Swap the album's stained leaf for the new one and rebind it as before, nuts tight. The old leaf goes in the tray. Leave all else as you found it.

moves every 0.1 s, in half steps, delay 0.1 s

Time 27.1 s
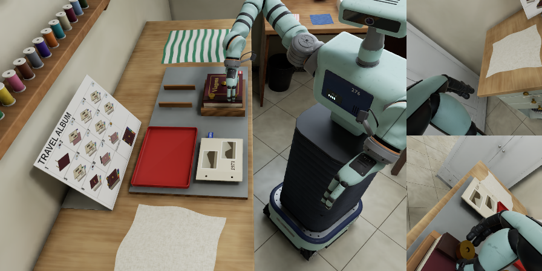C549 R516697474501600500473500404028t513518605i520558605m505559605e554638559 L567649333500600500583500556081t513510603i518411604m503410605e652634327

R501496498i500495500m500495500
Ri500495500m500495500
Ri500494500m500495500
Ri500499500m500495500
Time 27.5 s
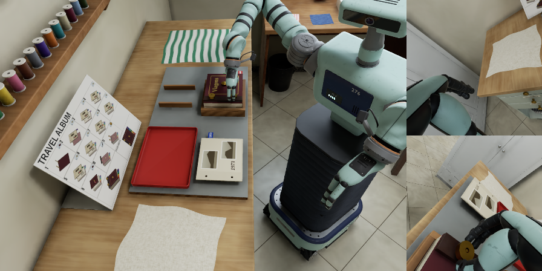C549 R515697473501600500473500404025t513516605i520553606m505554605e554638559 L567649333500600500583500556081t513510603i518411604m503410605e652634327

Rm500495500
Rm500495500
Rt500507499i500495499m500499499
Rt501516496i499491497m500495497
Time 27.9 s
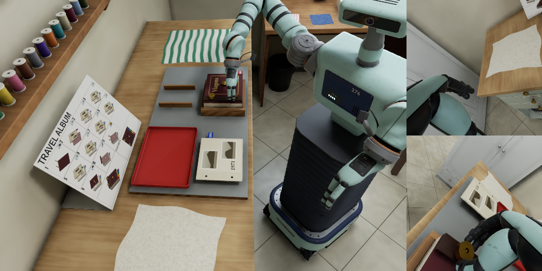C549 R515697473501600500473500404020t512517605i520552606m505550605e554638559 L567649333500600500583500556081t513510603i518411604m503410605e652634327

Rt501520495i498489497m499493496
R502498501499488502500
R502496501499466502500t503518496i498489497m499492497
R502496501502440501500i498488496m500493497
R502498501502414501500t503519495i498486495m500492497
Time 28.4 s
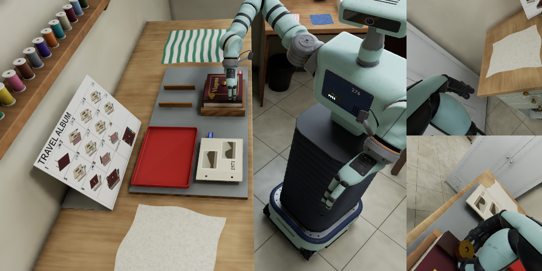C549 R515697473500600500499500400016t513521604i520552606m504547604e550638558 L567649333500600500583500556081t513510603i518411604m503410605e652634327

R503498502500398500500t501519495i497484495
R503498502500394500500t500520494i497483494
R503498502502392501500t500521493i497480492m500494497
R502498504502392501500t500522492i497478491m500493496e427506434
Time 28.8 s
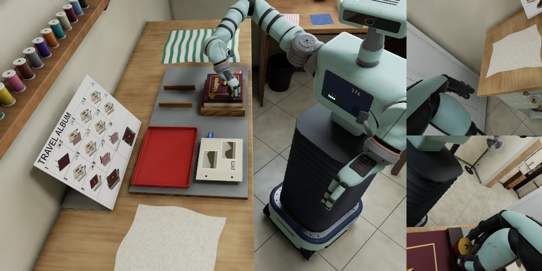C549 R516696473500600500564500423014t514523604i520554607m504545604e540640551 L567649333500600500583500556081t513510603i518411604m503410605e652634327

R499498504502394501500
R498498506502394501500
R497498508502392501500
R495498507500392503500t507519494i489480492m500490495
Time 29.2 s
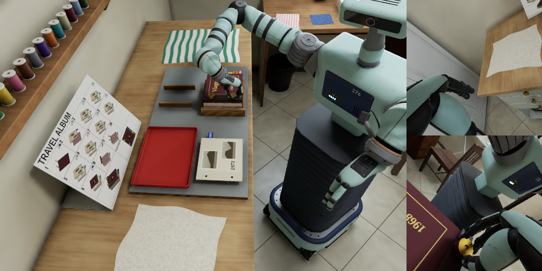C549 R517696473501600500600499505010t508526603i528551606m504547604e523641534 L568649333500600500583500556081t513510603i518411604m503410605e652634327

R494500505500394503500t509518494i488479491e470480435
R492500504500394503500
R490498503500392503500t510518494i488478490
R489500502500392503500t510518494i490479491
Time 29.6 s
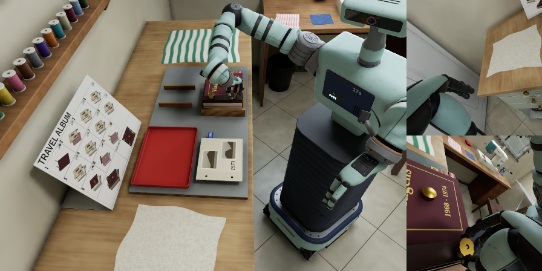C549 R517696473501600500573499569011t509526603i526552606m504547605e519637524 L568649333500600500583500556081t513510603i518411604m503410605e652634327

R489500502499392502500
R487500501498392503500
R486500500498390503500
R486500500499390502500t503520492i494481493
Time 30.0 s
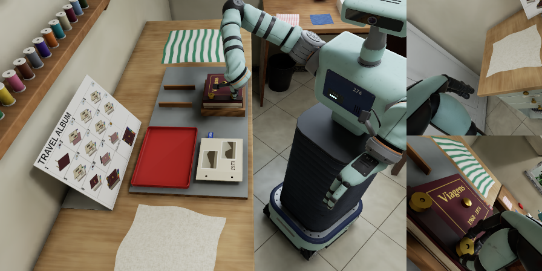C549 R517696474501600501499499600012t512525604i523555607m504545604e519630518 L568649333500600500583500556081t513510603i518411604m503410605e652634327

R485500497499416502500
R486500492499460502500
hold
hold
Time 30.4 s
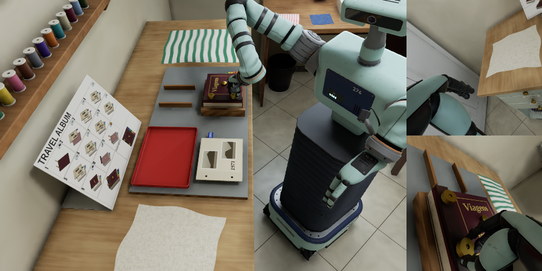C549 R517696475501600502453499588012t511525603i521555607m504545604e522627520 L568648334500600500583500556081t513510603i518411604m503410605e652634327

hold
R497500498500500500500
hold
R495498497
hold
